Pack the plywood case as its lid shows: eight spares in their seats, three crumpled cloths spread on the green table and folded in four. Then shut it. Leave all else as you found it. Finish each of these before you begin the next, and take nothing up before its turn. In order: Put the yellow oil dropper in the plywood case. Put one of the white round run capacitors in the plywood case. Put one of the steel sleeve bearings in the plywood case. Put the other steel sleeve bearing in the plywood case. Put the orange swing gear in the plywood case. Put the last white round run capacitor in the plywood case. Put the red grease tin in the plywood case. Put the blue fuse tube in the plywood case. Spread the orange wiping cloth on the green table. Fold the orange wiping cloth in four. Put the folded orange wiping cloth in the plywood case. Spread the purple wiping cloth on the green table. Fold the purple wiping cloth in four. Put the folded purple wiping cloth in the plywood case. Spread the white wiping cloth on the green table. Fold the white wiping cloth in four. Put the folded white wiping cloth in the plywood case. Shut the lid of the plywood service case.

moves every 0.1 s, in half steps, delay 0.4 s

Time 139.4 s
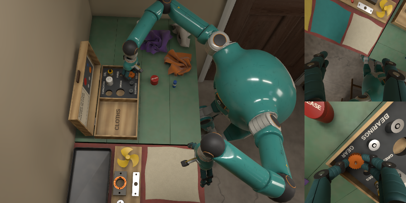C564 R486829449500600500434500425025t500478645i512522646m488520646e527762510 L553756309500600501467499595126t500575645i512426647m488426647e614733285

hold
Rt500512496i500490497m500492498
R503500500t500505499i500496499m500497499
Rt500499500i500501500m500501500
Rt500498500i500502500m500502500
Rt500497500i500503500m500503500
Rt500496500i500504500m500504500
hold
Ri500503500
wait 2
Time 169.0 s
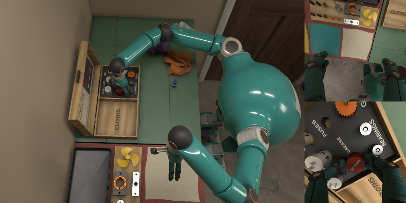C564 R472828423500600500584500446046t500467645i512530647m488532647e527772474 L529756314500600501492499600126t500575645i512426647m488426647e582733276

R500456500
R500446500
R500452500
R500470500
hold
hold
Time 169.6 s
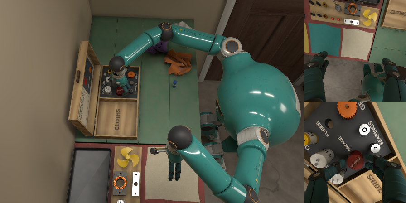C564 R472822423500600500584500446047t500467645i512532646m488532647e527769473 L529756314500600501492499600126t500575645i512426647m488426647e582733276

hold
R512482501500506500500t500502500i500498500m500498500
R527464504500514500500t500506499i500495499m500495499
R547456509500520500500t500502500i500498500m500498500
R565462512501524498500t500508499i500494499m500493499e521472547
R578476514501528498500t500502500i500499500m500498500
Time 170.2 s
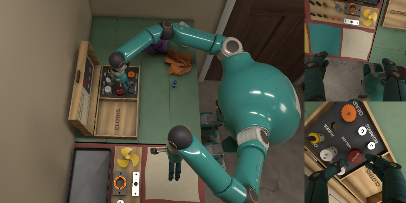C564 R473817423500600500584500446047t500467645i512532646m488532647e528767474 L529756314500600501492499600126t500575645i512426647m488426647e582733276

R584488513500528500500t500508498i500494499m500494499
R586498514498528499500t500498501i500500501m500501501
R585496515498528499500t500498501i500501501
R585498515500528497500i500501501m500501501e531488549
R586498514500526497500t500499500e532484545
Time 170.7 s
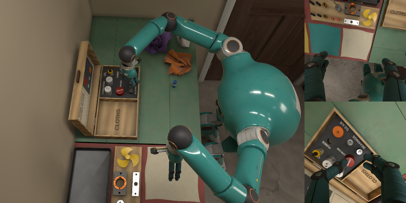C564 R489808426500600501571501429035t500474645i512527646m488526646e533761486 L529756314500600501492499600126t500575645i512426647m488426647e582733275

R587498512500526497500i500499500m500499500
R586496514498528499500
R587498515498528499500t500504499i500497499m500496499
R586498514500526497500t500502501i500498500m500498500
R586498514501526498500t500505499i500496499m500495499
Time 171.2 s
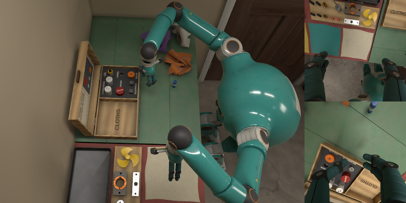C564 R512807430500600500551501414036t500473645i512526647m488526647e541758499 L529756314500600501493499600126t500575645i512426647m488426647e582733276

R583500514501528498500t500501500i500499500m500499500e530482526
R576514514498528499500t500504499i500497499m500496499
R564530510498528499500t500499501i500500501m500501501
R538542505500522497500
R515540503500516497500
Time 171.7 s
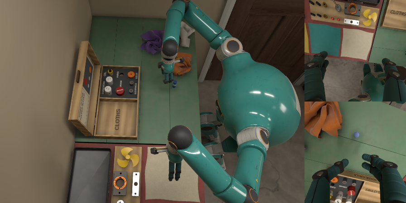C564 R535807434499600501527501404029t500477645i512523646m488522646e549755507 L529756314500600501492499600126t500575645i512426647m488426647e582733276

R503526502m500501500
R500508500500502500500
hold
hold
R500500500
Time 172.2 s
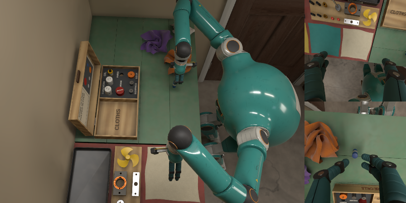C564 R546815436501600500507500400029t500476646i512523647m488523647e552757511 L529756314500600501492499600126t500575645i512426647m488426647e582733276

hold
R500506500
R499514502
R498524503t500501500i500499500m500499500
R498532503
R498538503
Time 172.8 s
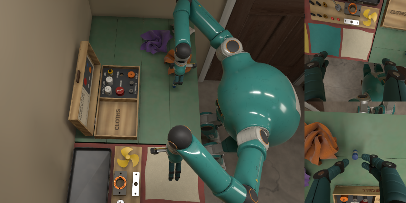C564 R546815436500600500507500400030t500476646i512523647m488523647e552757511 L529756314500600501492499600126t500575645i512426647m488426647e582733276

R499538502
R500534500e491544506
R500526500e486566502
R502516501e492562501
R500506500
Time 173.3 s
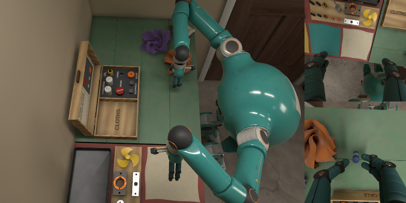C564 R546823437500600500507500400028t500477646i512522647m488522647e551761511 L529756314500600501493499600126t500575645i512426647m488426647e582733276

hold
hold
hold
Rt500505500i500494500m500495500
hold
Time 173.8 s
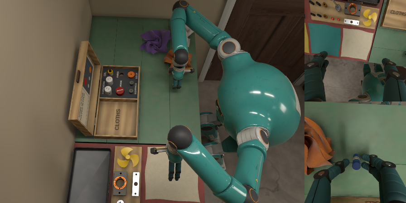C564 R546828437500600500508500400028t500477646i512522647m488522647e549772511 L529756314500600501493499600126t500575645i512426647m488426647e582733276

Rt500505500i500494500m500494500
Rt500505500i500494500m500494500
Rt500505500i500494500m500494500
Rt500505500i500494500m500494500
Rt500500499i500494500m500499500
Rt500502499i500498499m500498499
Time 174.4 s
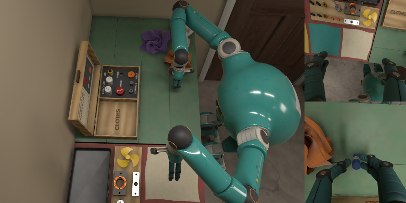C564 R546828437500600500508500400017t500482646i512516647m488517647e549772511 L529756314500600501492499600126t500575645i512426647m488426647e582733276

Rt500507498i500496498m500494498
Rt500512496i500494497m500491497
hold
Ri500493497
Rm500491496
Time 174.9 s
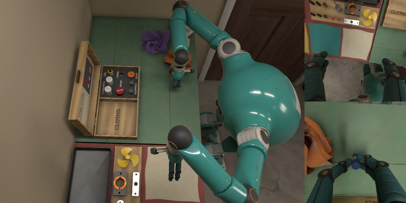C564 R546828437500600500508500400011t500484646i512511647m488514647e549772511 L529756314500600501492499600126t500575645i512426647m488426647e582733276

hold
hold
R500480500
R498458499
R497438498
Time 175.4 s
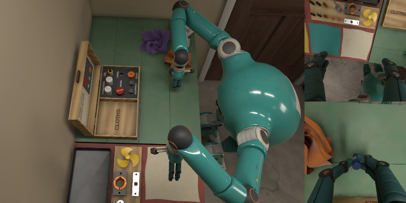C564 R546828437500600500508500400008t500486645i512510646m488514647e549772511 L529756314500600501492499600126t500575645i512426647m488426647e582733276

R488430499
R466442503
R444460510i500494498
R431478515
R424490517
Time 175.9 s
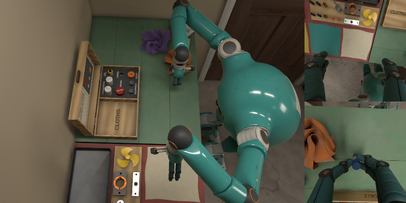C564 R545818437500600500508500400008t500486645i512510646m488514647e549767511 L529756314500600501492499600126t500575645i512426647m488426647e582733276

R422496516t500510496m500490497
R421496515
R421496515t500511495i500493497m500489496e486504485
R422496516t500510496m500490497e486502485
R422496516t500509496i500494497e484500481
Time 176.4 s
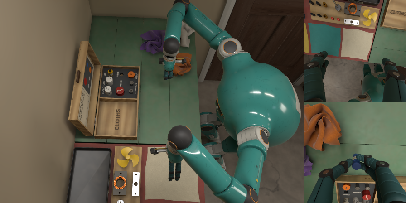C564 R529810440501600500508500400008t500486645i512510646m488514647e548767510 L529756314500600501493499600126t500575645i512426647m488426647e582733276

R424496515502500501500t500510496i500493498m500490496
R422496516t500512495i500493497m500488495
R422496516t500513495i500492497
R422496516m500488495
R424496515
